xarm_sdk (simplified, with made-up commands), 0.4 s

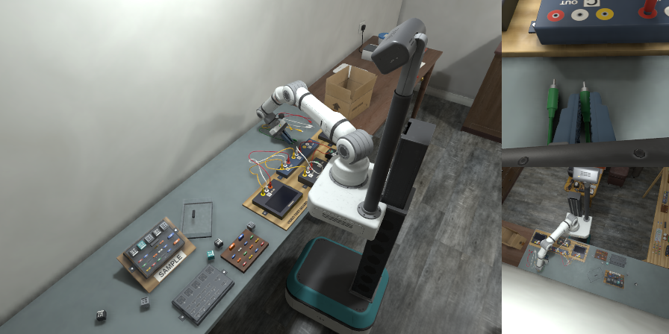R 485 -304 18, -77 2 -64, 3 100 0, 9. Base. Camera -178 1125 1279, 40 -61 -68, -85 -52 -4
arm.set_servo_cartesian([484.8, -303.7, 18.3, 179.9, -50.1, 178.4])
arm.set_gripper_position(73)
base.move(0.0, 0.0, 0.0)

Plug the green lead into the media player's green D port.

arm.set_servo_cartesian([495.2, -311.8, 75.9, 186.2, -45.3, 180.5])
arm.set_gripper_position(0)
base.move(0.1, 0.0, 0.0)
